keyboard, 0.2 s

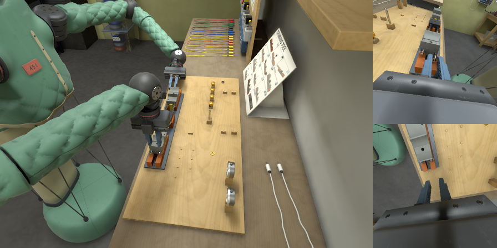R -120 557 532, 0 100 0, 99 0 -14, 21. L -88 655 1004, -14 31 -94, -99 0 14, 14. Base. Camera 720, -2 67 74, 100 3 0

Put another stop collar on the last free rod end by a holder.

L> f1 s2 x7
